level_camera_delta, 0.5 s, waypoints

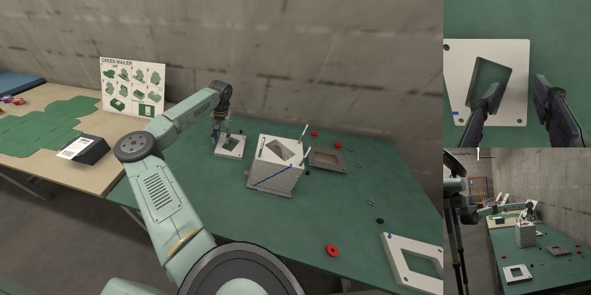R -3 524 572, 1 100 0, -97 1 23, 49. Base. Camera 571, 0 71 70, 100 0 0

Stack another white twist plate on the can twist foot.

R502528501501500501500
